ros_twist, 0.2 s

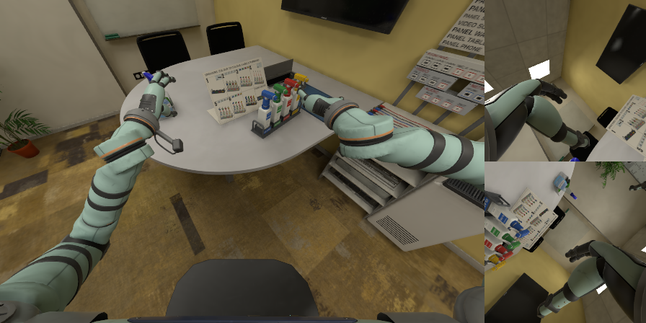R 527 -212 428, 88 -46 -10, 46 89 0, 81, tips 13 -11 103, 18 89 104, 3 90 105. L 517 187 427, 86 -8 -50, -50 5 -87, 70, tips 13 2 104, 18 -81 105, 3 -81 105. Base. Head 0 47. Camera 113 0 657, 62 0 -78, 0 -100 0

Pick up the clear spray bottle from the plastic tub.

right_twist: {linear: {x: 0.001, y: -0.002, z: -0.001}, angular: {x: 0.00, y: 0.00, z: 0.00}}
right_gripper: {position: 0.081}
right_thumb: {thumb_x: 0.000, thumb_y: 0.000, thumb_z: 0.000}
right_index: {index_x: 0.000, index_y: 0.000, index_z: 0.000}
right_middle: {middle_x: 0.000, middle_y: 0.000, middle_z: 0.000}
left_twist: {linear: {x: 0.001, y: -0.002, z: 0.000}, angular: {x: 0.00, y: 0.00, z: 0.00}}
left_gripper: {position: 0.070}
left_thumb: {thumb_x: 0.000, thumb_y: 0.000, thumb_z: 0.000}
left_index: {index_x: 0.000, index_y: 0.000, index_z: 0.000}
left_middle: {middle_x: 0.000, middle_y: 0.000, middle_z: 0.000}
cmd_vel: {linear: {x: -0.073, y: 0.305}, angular: {z: -0.32}}
head: {pan: 0.00, tilt: 0.00}
